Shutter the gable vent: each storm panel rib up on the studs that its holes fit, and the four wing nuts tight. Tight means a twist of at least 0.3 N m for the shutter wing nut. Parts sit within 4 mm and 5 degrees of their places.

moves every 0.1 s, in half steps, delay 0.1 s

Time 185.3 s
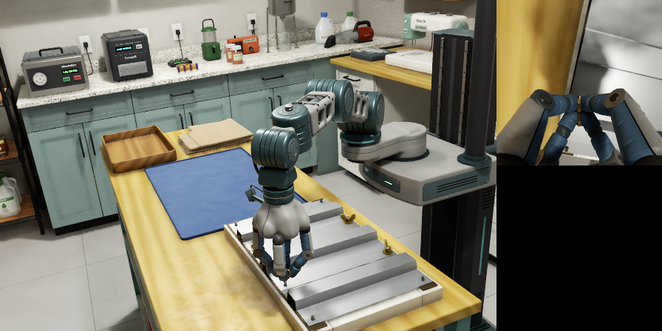C522 R506643459500600500598500481008t500487658i513500657m500514657r486500657e541575522

R500508500
R500510500
R500512500
R500512500
R499510502
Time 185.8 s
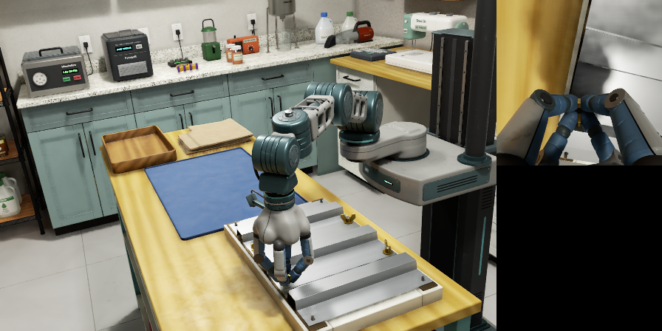C522 R506646459500600500598500481008t500487658i513500657m500514657r486500657e540577522

R500506500
R500502500
hold
hold
R500502500500544500500
R500502500500588500500
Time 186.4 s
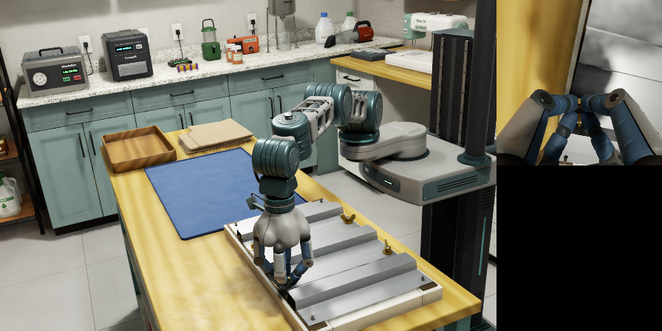C522 R506647459500600500598500481008t500487657i513500657m500514657r486500657e540577523

R500502500500608500500
R500502500500610500500
R500502500500610500500
R500502500498610499500
R500502500498610499500
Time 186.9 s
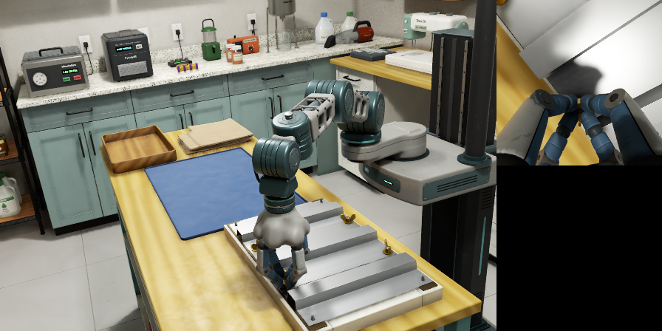C522 R506647459500600500547500412008t500487657i513500657m500514657r486500657e541575522

R500502500500610500500
R498502499500610500500e501500496
R498502499500610500500
R500502500500608500500
R500502500500610500500
